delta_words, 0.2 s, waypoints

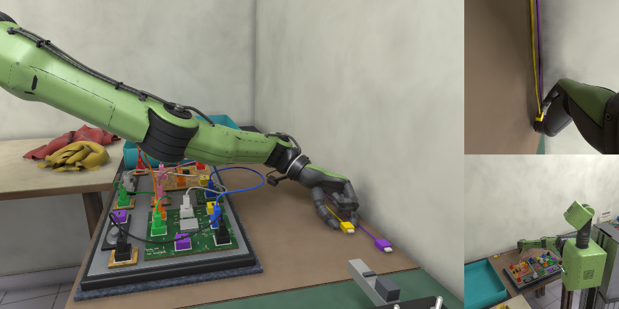R 231 349 572, 16 56 -81, 98 -1 19, 12, tips 14 28 124, 15 67 125, 6 43 75, -10 40 66. Base. Camera 359, 0 32 95, 100 1 0

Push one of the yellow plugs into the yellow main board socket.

R down 2 tipaway 0 close 12t501505500i501493500m500500500r500500500 B500500500
